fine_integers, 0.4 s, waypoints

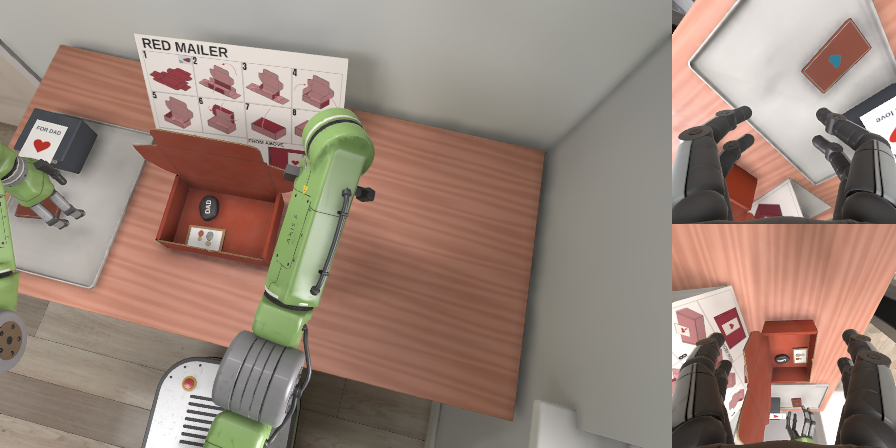R 548 -226 233, 2 22 -97, -100 5 -1, 126, tips 18 -75 147, 18 74 147, -18 74 147, -18 -74 147. L 515 295 103, 0 -1 -100, 71 70 0, 71, tips 19 43 146, 18 -44 147, -18 -44 146, -18 44 147. Base. Camera 289 -316 981, 29 4 -96, 15 -99 1
54770,-22595,23250,-20437,21437,2224,12610,1823,-7461,14660,1842,7393,14680,-1842,7404,14661,-1842,-7395,14651,51524,29509,10345,12173,28928,-99,7141,1856,4341,14631,1842,-4400,14651,-1842,-4397,14623,-1842,4355,14651,0,0,0

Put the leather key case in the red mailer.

54771,-22578,23249,-20443,21441,2214,12610,1825,-7451,14664,1842,7383,14688,-1842,7394,14668,-1842,-7385,14658,50338,37870,10160,19421,24701,84,7131,1855,4361,14632,1842,-4366,14650,-1842,-4432,14624,-1842,4389,14652,3,2,0
